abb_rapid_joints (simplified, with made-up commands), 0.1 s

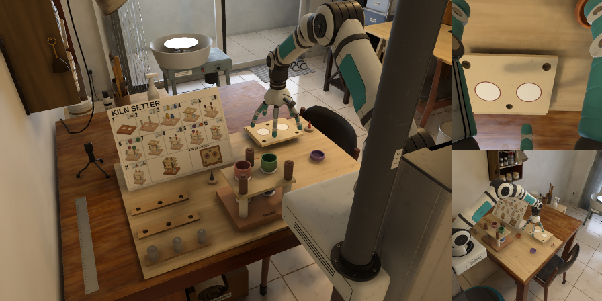R joints 6 50 78 0 55 -45, 689 -69 141, -4 0 -100, 78 62 -3, 158, tips 0 -94 144, 90 -29 144, 55 77 144, -56 77 144, -90 -29 144. Torso joints 740. Base. Camera -374 554 860, 77 -29 -57, -38 -93 -4
MoveAbsJ [6.3,49.5,77.6,0.0,54.8,-44.8], v10, fine, tool0;
g_MoveTo 158.1;
Set_thumb [0.0,-94.2,144.2];
Set_index [90.2,-29.3,143.8];
Set_middle [55.4,76.7,144.1];
Set_ring [-55.6,76.5,144.0];
Set_little [-90.3,-29.3,144.1];
Set_torso [740.4];
Set_base [0.0,0.0,0.0];

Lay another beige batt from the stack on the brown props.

MoveAbsJ [8.0,58.2,65.6,-0.1,57.7,-45.0], v500, fine, tool0;
Set_thumb [0.0,-106.2,136.2];
Set_index [101.2,-33.3,135.8];
Set_middle [62.4,85.6,136.1];
Set_ring [-62.7,85.5,136.0];
Set_little [-101.3,-33.3,136.2];
Set_base [0.1,0.2,0.0];
